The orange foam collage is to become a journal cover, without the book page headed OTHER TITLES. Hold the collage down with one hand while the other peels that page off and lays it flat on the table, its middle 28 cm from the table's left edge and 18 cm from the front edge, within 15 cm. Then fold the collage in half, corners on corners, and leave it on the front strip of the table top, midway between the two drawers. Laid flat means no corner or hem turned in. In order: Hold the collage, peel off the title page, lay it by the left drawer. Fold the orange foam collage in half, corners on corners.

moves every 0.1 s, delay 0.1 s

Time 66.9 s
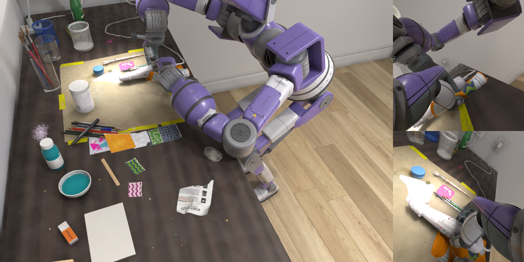C545 R457680519508597479465523591039t516519624i521573625m504573625r488572622e459626579 L472684509486588545514547413000t516461623i517446624m507455562r490457556e530670414

R500500501
R500502501
R500504500
hold
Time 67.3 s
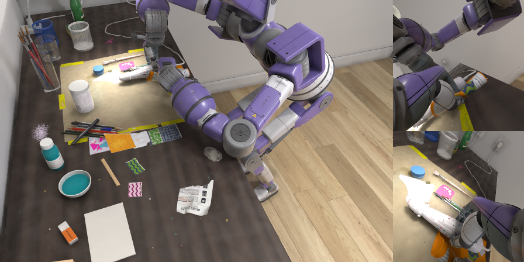C545 R457681519508597479465523591039t515519624i521572625m504573625r488572622e459626579 L472684509486588545514547413000t516461623i517446624m507455562r490457556e530670414

hold
L500501500500501500500t505466481i507533479
R500502500 L500500500499501500500t502481492i503518491m500500502r500501503
L500499499498501500500t500508500i500492500m500501505r500503506
R500501500 L500498498497500499500t499523501i498476501m499501510r500504507
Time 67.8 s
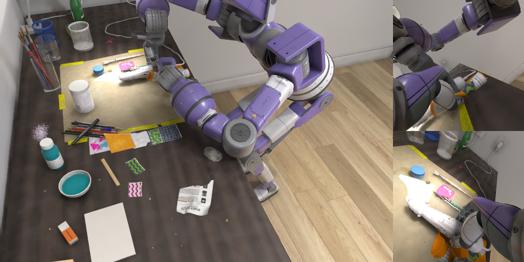C545 R457681519508597479465523591039t515519624i521572625m504573625r488572622e459626579 L472684509486588545513546412000t516461623i518446624m507455564r490458557e529670414

L500497498497500499500t499525501i497474501r500502507
L500495498497500500500t499522500i497478500m500500505r500499505
L500495497498500500500t500507500i499494500m500500503
L500495497498500500500t500501500i500501500
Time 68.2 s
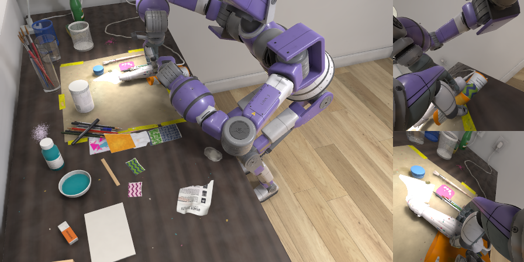C545 R457681519508597479465523591039t515519624i521572625m504573625r488572622e459626579 L473683508487590541513542410035t515488624i514418625m506456573r490460566e529667414

Lt501497500i501504500
L500498500t500497500
hold
L500500500
